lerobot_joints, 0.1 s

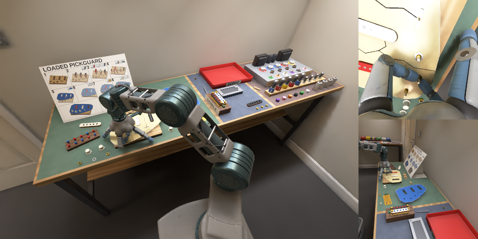R joints 27 -76 43 71 0 66 -112, 528 290 13, 1 1 -100, -95 33 0, 7, tips 0 -12 128, 120 0 142, 0 14 127, -118 0 143. Torso joints 475. Base. Head -13 47. Camera 18 145 647, 67 -16 -73, -23 -97 0
{"j1.pos": 27.2, "j2.pos": -75.8, "j3.pos": 42.7, "j4.pos": 70.6, "j5.pos": -0.5, "j6.pos": 65.8, "j7.pos": -112.0, "grip.pos": 4, "thumb_x.pos": 0.0, "thumb_y.pos": -12.5, "thumb_z.pos": 127.5, "index_x.pos": 119.8, "index_y.pos": 0.0, "index_z.pos": 141.6, "middle_x.pos": 0.0, "middle_y.pos": 13.7, "middle_z.pos": 127.4, "ring_x.pos": -118.3, "ring_y.pos": 0.0, "ring_z.pos": 142.9, "t1.pos": 474.6, "forward.pos": 0.0, "left.pos": 0.0, "turn_left.pos": 0.0, "pan.pos": -13.2, "tilt.pos": 46.6}

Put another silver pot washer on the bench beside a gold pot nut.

{"j1.pos": 26.9, "j2.pos": -75.5, "j3.pos": 41.9, "j4.pos": 70.3, "j5.pos": -0.5, "j6.pos": 66.9, "j7.pos": -112.0, "grip.pos": 0, "thumb_x.pos": 0.0, "thumb_y.pos": -9.0, "thumb_z.pos": 124.5, "index_x.pos": 120.5, "index_y.pos": 0.0, "index_z.pos": 141.0, "middle_x.pos": 0.0, "middle_y.pos": 7.8, "middle_z.pos": 122.0, "ring_x.pos": -118.7, "ring_y.pos": 0.0, "ring_z.pos": 142.6, "t1.pos": 474.6, "forward.pos": 0.0, "left.pos": 0.0, "turn_left.pos": 0.0, "pan.pos": -13.2, "tilt.pos": 46.6}
